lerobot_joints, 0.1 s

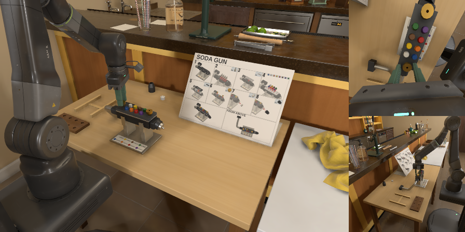R joints -15 22 108 0 50 82, 421 28 934, 0 0 -100, -92 -38 0, 32. Torso joints 428. Base. Camera -220 -609 1416, 72 44 -54, 51 -86 -2
{"j1.pos": -14.8, "j2.pos": 21.5, "j3.pos": 108.3, "j4.pos": 0.0, "j5.pos": 50.1, "j6.pos": 82.3, "grip.pos": 29, "t1.pos": 428.5, "forward.pos": 0.0, "left.pos": 0.0, "turn_left.pos": 0.0}

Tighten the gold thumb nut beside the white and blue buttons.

{"j1.pos": -14.8, "j2.pos": 21.5, "j3.pos": 108.4, "j4.pos": 0.0, "j5.pos": 50.0, "j6.pos": 55.3, "grip.pos": 29, "t1.pos": 428.5, "forward.pos": 0.0, "left.pos": -0.1, "turn_left.pos": 0.0}
